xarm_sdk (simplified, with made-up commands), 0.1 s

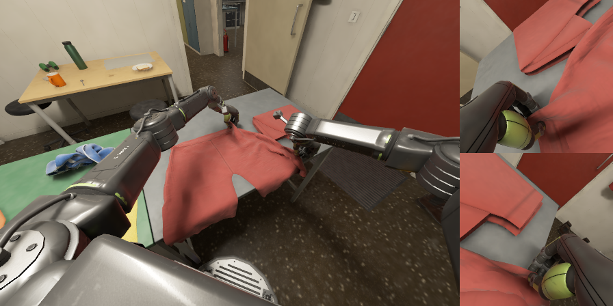R 595 -112 852, 1 1 -100, 75 -66 0, 0, tips 16 44 122, 21 57 125, 4 55 124, -13 53 122, -28 54 109. L 706 216 830, 0 0 -100, -78 62 0, 3, tips 17 -42 122, 21 -60 125, 4 -60 124, -13 -55 122, -28 -57 109. Base. Head 18 48. Camera 100 25 1330, 63 21 -74, 31 -95 0
right.set_servo_cartesian([595.0, -112.2, 851.5, 179.9, -0.5, 48.8])
right.set_gripper_position(0)
right.move_thumb(15.9, 44.3, 122.1)
right.move_index(20.7, 57.4, 124.9)
right.move_middle(4.0, 55.4, 124.3)
right.move_ring(-12.7, 52.7, 121.8)
right.move_little(-27.7, 54.0, 109.2)
left.set_servo_cartesian([705.8, 215.7, 829.5, -179.8, -0.2, -128.4])
left.set_gripper_position(26)
left.move_thumb(16.5, -41.8, 122.1)
left.move_index(20.7, -59.8, 124.9)
left.move_middle(4.0, -59.5, 124.4)
left.move_ring(-12.5, -55.4, 121.8)
left.move_little(-28.0, -57.1, 109.4)
base.move(0.0, 0.0, 0.0)
head.move(18.0, 47.9)

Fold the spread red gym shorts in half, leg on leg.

right.set_servo_cartesian([595.3, -112.8, 846.4, 179.9, -0.6, 48.8])
right.move_thumb(17.7, 59.7, 115.2)
right.move_index(20.1, 46.4, 120.8)
right.move_middle(4.3, 50.6, 122.1)
right.move_ring(-12.7, 52.6, 121.8)
right.move_little(-27.6, 53.9, 109.2)
left.set_servo_cartesian([706.6, 214.4, 824.7, -179.8, -0.1, -128.4])
left.set_gripper_position(0)
left.move_thumb(17.0, -55.6, 116.1)
left.move_index(20.3, -48.7, 120.9)
left.move_middle(3.8, -55.5, 122.8)
left.move_ring(-12.5, -56.2, 121.8)
left.move_little(-27.9, -57.0, 109.4)
base.move(0.1, -0.1, 0.0)
